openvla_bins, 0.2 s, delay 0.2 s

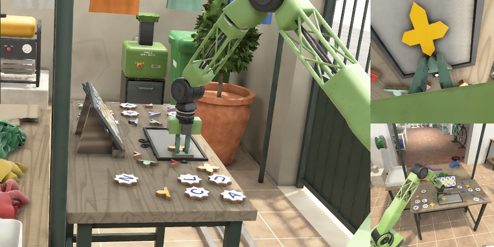R -14 114 2004, -10 95 29, 97 3 23, 21. Base. Camera 699, 9 -95 -29

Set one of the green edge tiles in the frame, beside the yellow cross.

128 128 128 128 128 128 77 128 128 128
